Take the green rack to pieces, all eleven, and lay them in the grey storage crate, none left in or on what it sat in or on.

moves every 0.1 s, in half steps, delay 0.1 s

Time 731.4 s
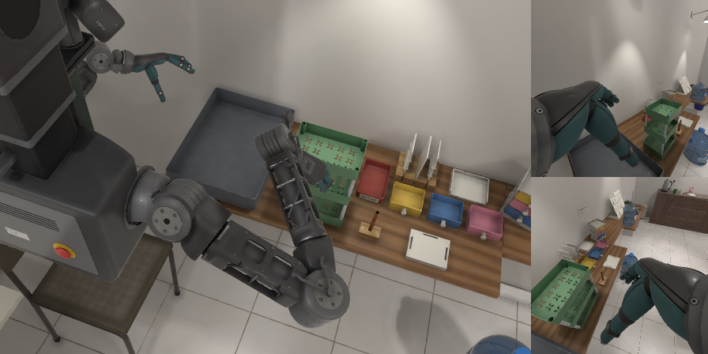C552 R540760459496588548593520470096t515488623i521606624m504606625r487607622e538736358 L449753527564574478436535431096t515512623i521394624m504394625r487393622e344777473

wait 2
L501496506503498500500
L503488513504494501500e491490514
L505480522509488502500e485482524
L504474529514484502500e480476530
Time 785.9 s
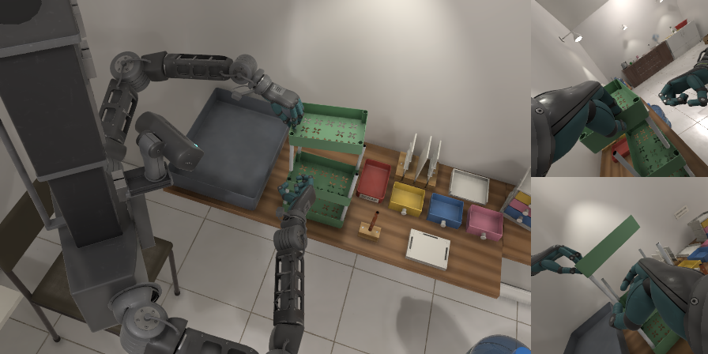C552 R537805485460522589589485543015t517526606i517569608m506543574r490540566e523812344 L535783520537591481417542536000t515459624i521446626m504448625r487451621e410767553

R498484533511504520500
R505488542507504513500
R512492552504502507500
R517496557
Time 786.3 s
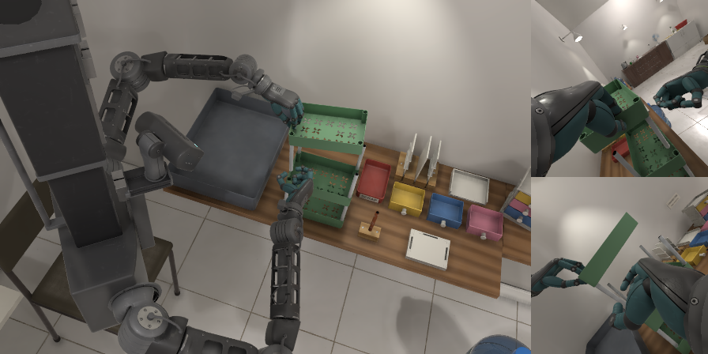C552 R537801492461508592592495540015t517526606i517569608m506543574r490540566e522820352 L535783520537591481417542536000t515459624i521446626m504448625r487451621e410767553

R515498550
R510498535
R504500518
Li498528484
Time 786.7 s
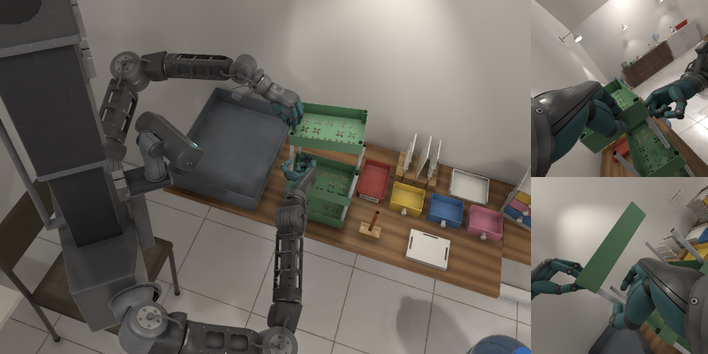C552 R540800502461507592592496540015t517526606i517569608m506543574r490540566e523819363 L535783520537591481417542536000t515459624i521446626m504448625r487451621e410767553

hold
hold
R499500504e501496501
R496502510e500498508
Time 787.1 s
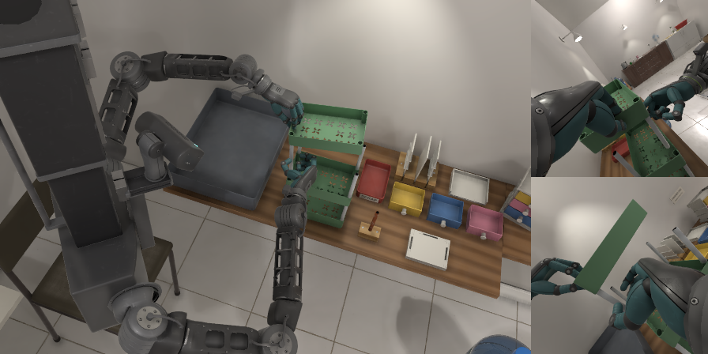C552 R540800503461507592592496540015t517526606i517569608m506543574r490540566e523819364 L535783520537591481417542536000t515459624i521446626m504448625r487451621e410767553

R490502518e498504518
R487502524
R489502523
R494502514
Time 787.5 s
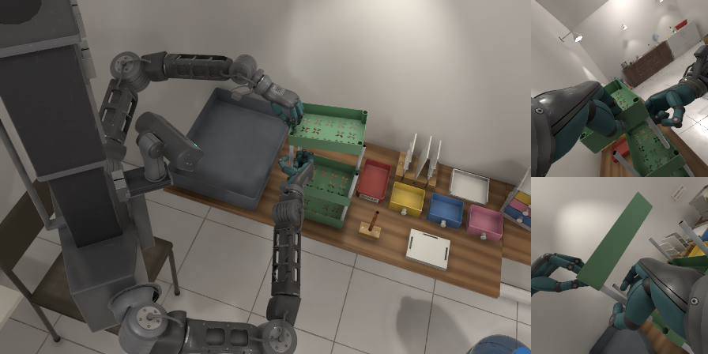C552 R538801507461507592592496540015t517526606i517569608m506543574r490540566e522820367 L535783520537591481417542536000t515459624i521446626m504448625r487451621e410767553

R499502507
hold
R500500500
Rt500505500i500495500
hold
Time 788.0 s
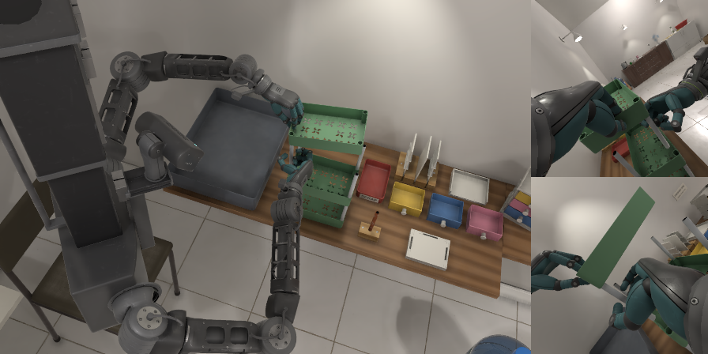C552 R538801508461507592592496540015t517526606i517569608m506543574r490540566e522821369 L535783520537591481417542536000t515459624i521446626m504448625r487451621e410767553

Rt501504500i501494500
Ri501494500
Ri501494500
Rt500502500i500494500
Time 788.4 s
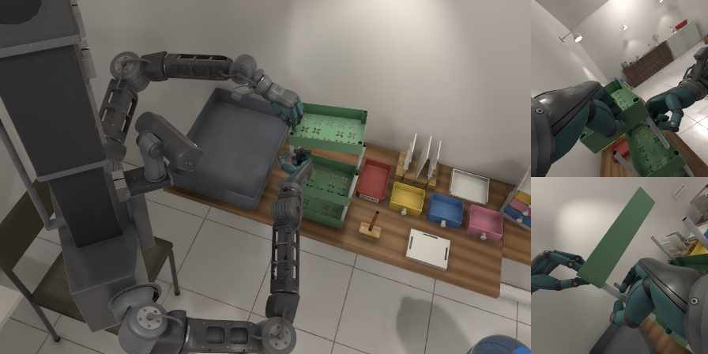C552 R538801508461507592592496540007t518531606i518562608m506543574r490540566e522821369 L535783520537591481417542536000t515459624i521446626m504448625r487451621e410767553

Rt500503500i501494500
Rt500504500i500500499
Rt500504500
Rt500500499i500497498
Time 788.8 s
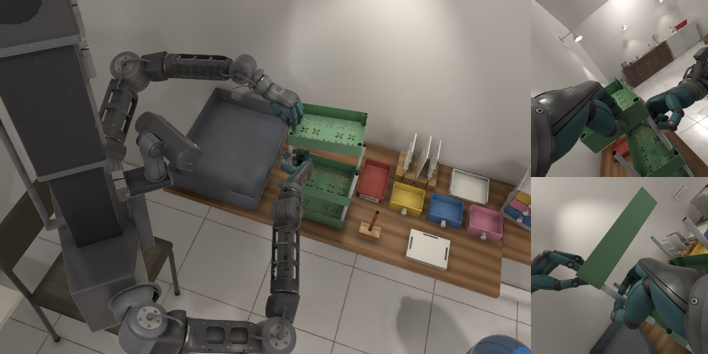C552 R538801508461507592592496540002t518533607i519557609m506543574r490540566e522821369 L535783520537591481417542536000t515459624i521447625m504448625r487450621e410767553

Rt500501498i501493498m500500498r500500499
Rt500503498i501491497m500500497r500500497
Rt500506497m500500497
Rt500507497i501492496m500500497r500500497
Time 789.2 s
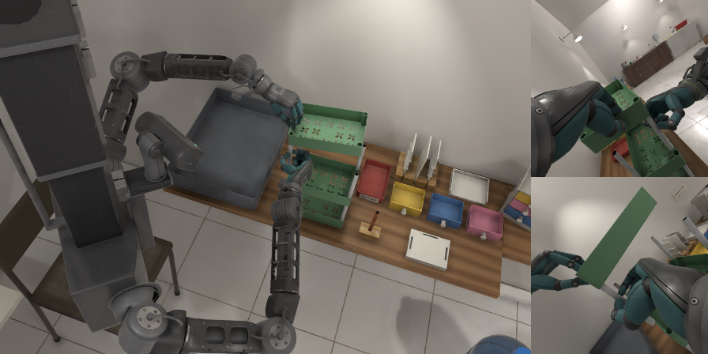C552 R538801508461507592592496540001t518534606i519555608m506543573r490540565e522821369 L535783520537591481417542536000t515459624i521447626m504448625r487450621e410767553

Rm500500497r500500497
Rm500500497
Rm500500497r500500497
Rt500505497i501494497
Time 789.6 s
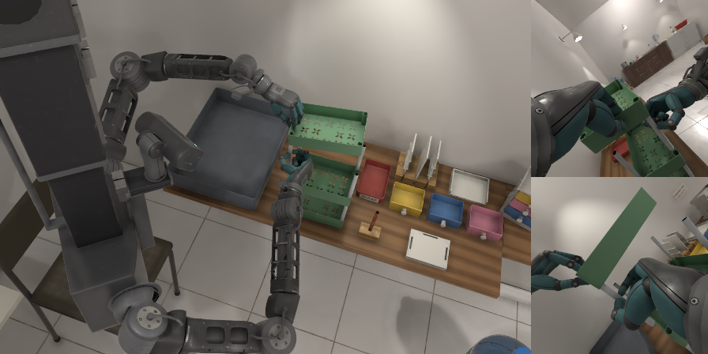C552 R538801508461507592592496540000t518534606i519555608m506544569r490540561e522821369 L535783520537591481417542536000t515459624i521447626m504448625r487450621e410767553

Rt500502499i500498499m500500501r500500501
Rt500499500i500501500
Rt500496500i500503500
Rt500494500i499505500
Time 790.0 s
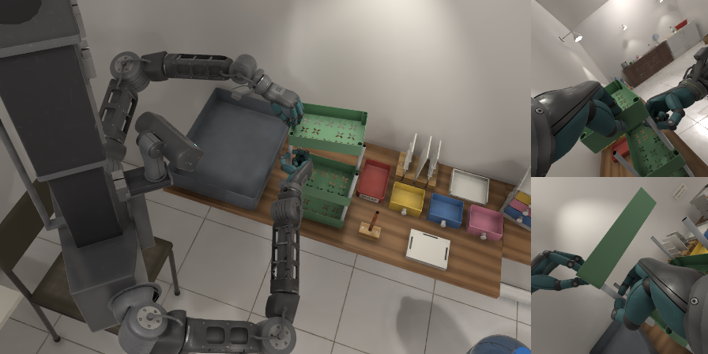C552 R538801508461507592592496540001t518534607i519556608m506543568r490540561e522821369 L535783520537591481417542536000t515459624i521447626m504448625r487450621e410767553

Rt499490501i498513499m500500502r500500502 Lt500463479m500509495r502507497
Rt500496500i499510499m500499503r500500503
Rm500499503r500500504
Rt500501499i500501500m500500503
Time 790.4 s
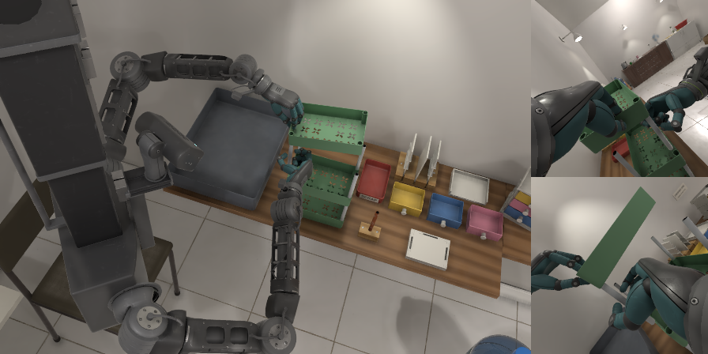C552 R538801508461507592592496540015t517525607i517567608m506543570r490540563e522821369 L535783520537591481417542536000t515459624i521447626m503449625r487451621e410767553

R499500501
Rm500501502
R500500503
R500500503t500502500i500498500
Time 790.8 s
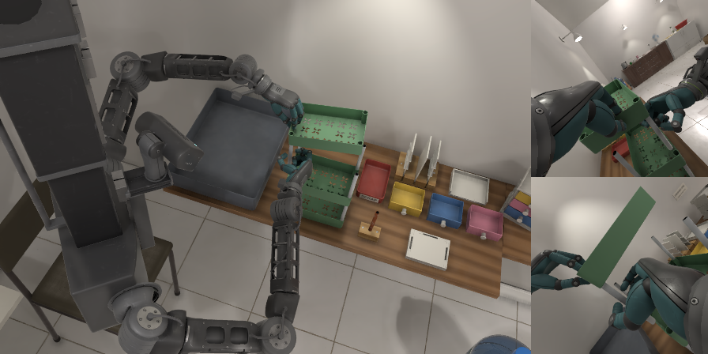C552 R537801509461507592592496540015t517526606i517568608m506543573r490540566e522821369 L535783520537591481417542536000t515459624i521447625m503449625r487451621e410767553

Rt500505500i500495500
R499500501
Ri500495500
Ri500495500
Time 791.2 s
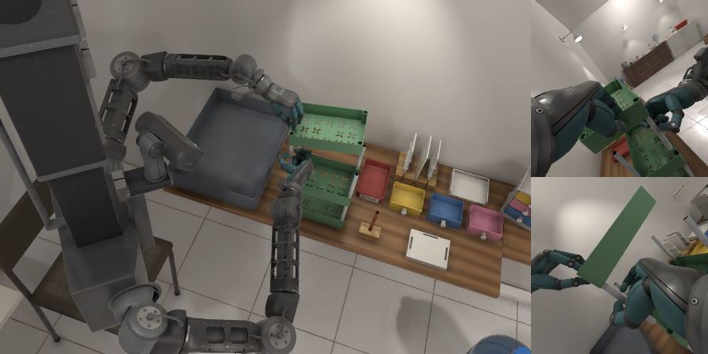C552 R537801509461507592592496540009t517530606i518564608m506544574r490540566e522821370 L535783520537591481417542536000t515459624i521447625m503449625r487451621e410767553

Rt500501500i501495500
Rt500502500i501495500
Rt500503500i501495500
Rt500504500i500495500
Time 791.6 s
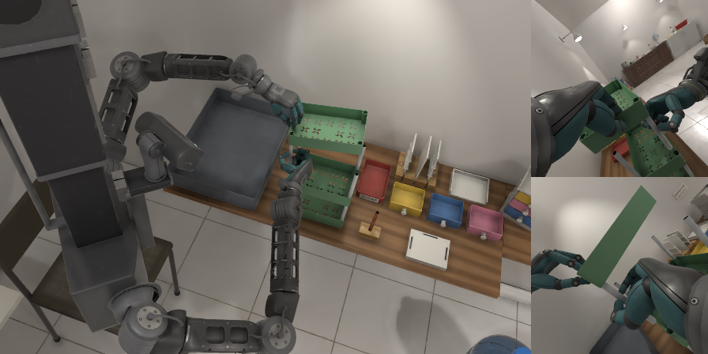C552 R537801509461507592592496540004t517532606i518559608m506544574r490540566e522821370 L535783520537591481417542536000t515459624i521447625m503449625r487451621e410767553

Rt501500500i500499499
Rt500502499i500497498m500500499r500500499
Rt501505497i501495496m500500497r500500497
Rt500506496i501494496
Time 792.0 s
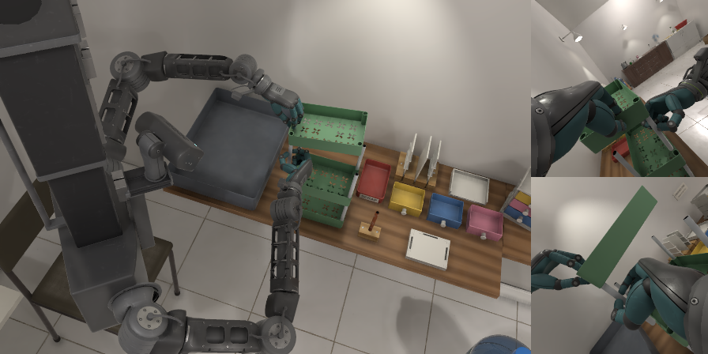C552 R537801509461507592592496540002t518533606i518557608m507544574r490540566e522821370 L535783520537591481417542536000t515459624i521447625m503449625r487451622e410767553

Rm500500497r500500497
Rt500506498i501493497m500500497r500500497
Rm500500497
Rm500500497r500500497
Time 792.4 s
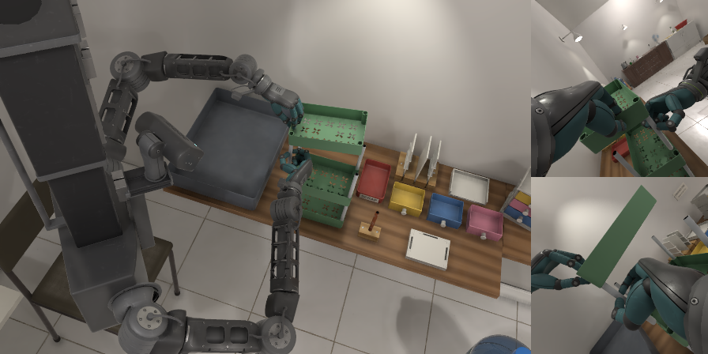C552 R537801509461507592592496540000t517535606i519556607m507544569r490540561e522821370 L535783520537591481417542536000t515459624i521447625m503449625r487451622e410767553

Rt501506497m500500497
R503502500t501511495i502489494m500500497r500501497
R506506503t502513493i503487492m500500497
R504508501t502514493i503486492m500500497
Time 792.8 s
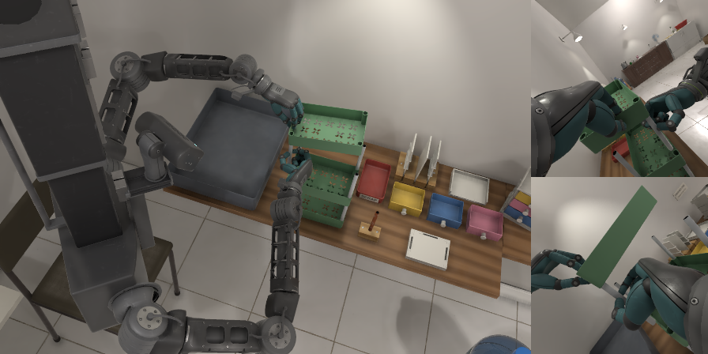C552 R538801509461507592592496540000t518535606i519556608m507544566r490541558e522821370 L535783520537591481417542536000t515459624i521447625m503449625r487451621e410767553

R499508499m500501498r500501499
R493508496
R492508497t501514493m500501499r500501499
hold
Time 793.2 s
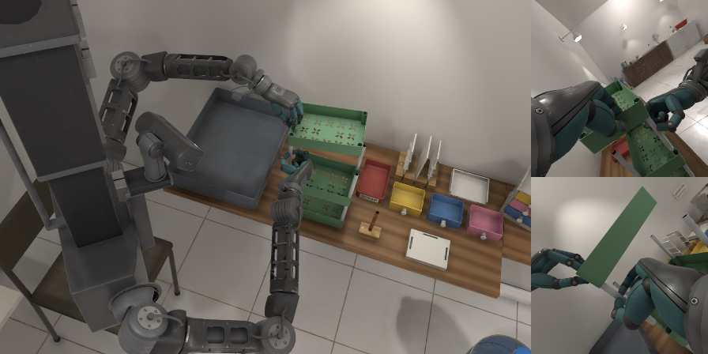C552 R537802509461507592592496540000t519535606i519555608m507545563r490542557e521823369 L535784520537591482417541536000t515460624i521447625m503449625r487451621e410767553

R504504501
R508504503
R508506503
hold
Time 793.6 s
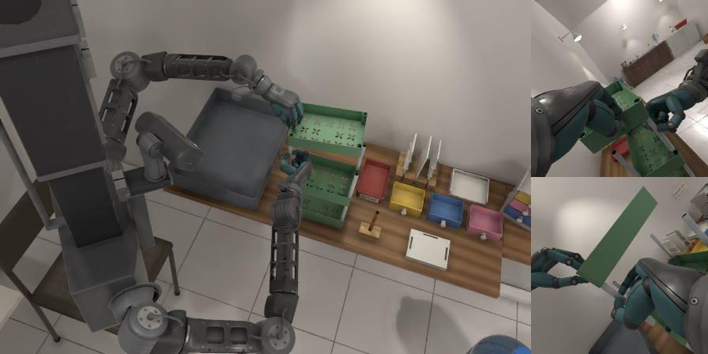C552 R538803509461507592592496540000t518535606i519555608m507545563r490542556e522822370 L535784520537591482417541536000t514460624i521447625m503449624r487451621e410767553

R499506499
R497506497 L500496500499500499500
hold
L499496501
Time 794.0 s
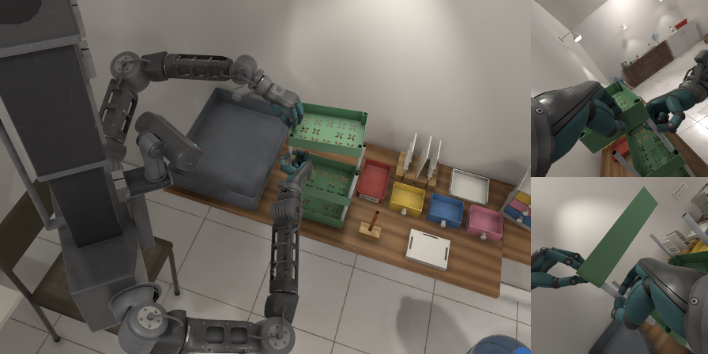C552 R538803509461507592592495540000t518535606i519555608m507545563r490542556e521822370 L535784520537591482417542536000t514460624i521447625m503449624r487451621e410767553

hold
hold
L500496500497500500500
L501496501496500501500
L501498504491500503500
